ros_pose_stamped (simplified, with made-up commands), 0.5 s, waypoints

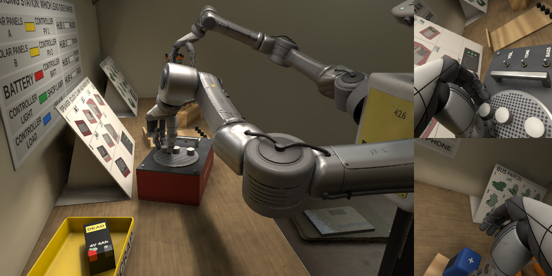R 635 -684 1095, 1 2 -100, 92 -38 0, 70, tips 12 8 134, 25 94 136, 7 94 135, -11 94 132. L 679 -141 939, 0 0 -100, -53 85 1, 33, tips 15 -26 134, 26 -76 135, 7 -76 135, -11 -44 71. Base. Camera 615 645 1271, -7 -93 -36, -100 6 2
right_pose: {position: {x: 0.6354, y: -0.6837, z: 1.0945}, orientation: {x: -0.831, y: -0.556, z: -0.012, w: 0.006}}
right_gripper: {position: 0.0703}
right_thumb: {thumb_x: 0.0115, thumb_y: 0.0076, thumb_z: 0.1338}
right_index: {index_x: 0.0245, index_y: 0.0939, index_z: 0.1355}
right_middle: {middle_x: 0.0068, middle_y: 0.0943, middle_z: 0.1353}
right_ring: {ring_x: -0.0114, ring_y: 0.0940, ring_z: 0.1316}
left_pose: {position: {x: 0.6789, y: -0.1406, z: 0.9392}, orientation: {x: 0.276, y: -0.961, z: -0.002, w: 0.001}}
left_gripper: {position: 0.0335}
left_thumb: {thumb_x: 0.0146, thumb_y: -0.0261, thumb_z: 0.1338}
left_index: {index_x: 0.0260, index_y: -0.0758, index_z: 0.1354}
left_middle: {middle_x: 0.0073, middle_y: -0.0758, middle_z: 0.1348}
left_ring: {ring_x: -0.0107, ring_y: -0.0435, ring_z: 0.0712}
base: {forward: 0.0000, left: 0.0000, turn_left: 0.000}

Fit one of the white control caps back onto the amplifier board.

right_pose: {position: {x: 0.6354, y: -0.6836, z: 1.0946}, orientation: {x: -0.831, y: -0.556, z: -0.012, w: 0.006}}
right_thumb: {thumb_x: 0.0117, thumb_y: 0.0074, thumb_z: 0.1338}
right_index: {index_x: 0.0246, index_y: 0.0946, index_z: 0.1355}
right_middle: {middle_x: 0.0068, middle_y: 0.0942, middle_z: 0.1354}
right_ring: {ring_x: -0.0112, ring_y: 0.0939, ring_z: 0.1315}
left_pose: {position: {x: 0.6792, y: -0.1403, z: 0.9395}, orientation: {x: 0.276, y: -0.961, z: -0.002, w: 0.001}}
left_gripper: {position: 0.0009}
left_thumb: {thumb_x: 0.0164, thumb_y: -0.0365, thumb_z: 0.1347}
left_index: {index_x: 0.0260, index_y: -0.0620, index_z: 0.1355}
left_middle: {middle_x: 0.0063, middle_y: -0.0637, middle_z: 0.1358}
left_ring: {ring_x: -0.0107, ring_y: -0.0434, ring_z: 0.0705}
